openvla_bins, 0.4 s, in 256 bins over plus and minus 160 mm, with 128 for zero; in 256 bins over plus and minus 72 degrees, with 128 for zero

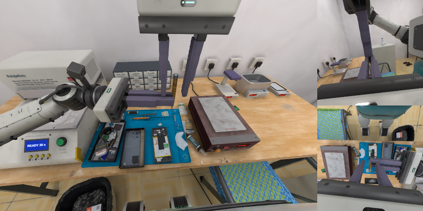R 37 -38 255, 0 70 72, -100 -3 3, 39. L 28 -17 276, 100 3 -3, -4 72 -70, 8. Base. Head -5 46. Camera 480, 0 -70 -72

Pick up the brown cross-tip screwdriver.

128 128 128 128 128 128 0 128 128 128 128 128 128 48 128 128 128 128 128
